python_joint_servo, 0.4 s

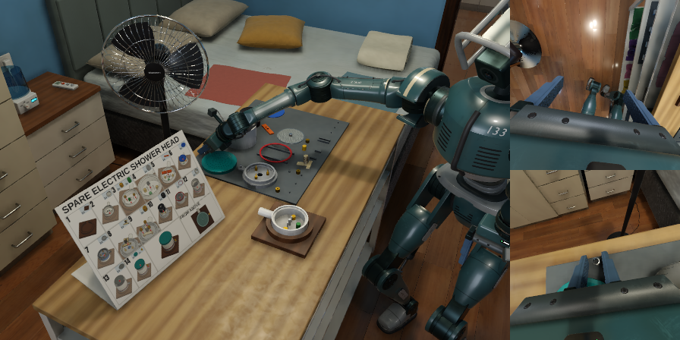R joints 74 65 -91 51 -129 50 71, 527 -726 827, 30 -63 -71, -90 -44 1, 25. L joints 135 52 -123 102 -64 90 -125, 436 276 1037, 1 0 -100, 22 -98 0, 110. Torso joints 326. Base. Camera 1212 490 1802, -47 -63 -61, -80 60 0
right.servo_j([1.289, 1.142, -1.592, 0.897, -2.254, 0.881, 1.245])
right.gripper.move(0.025)
left.servo_j([2.361, 0.914, -2.144, 1.788, -1.115, 1.563, -2.183])
left.gripper.move(0.110)
torso.move(0.326)
base.move(0.000, 0.000, 0.000)

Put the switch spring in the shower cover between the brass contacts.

right.gripper.move(0.000)
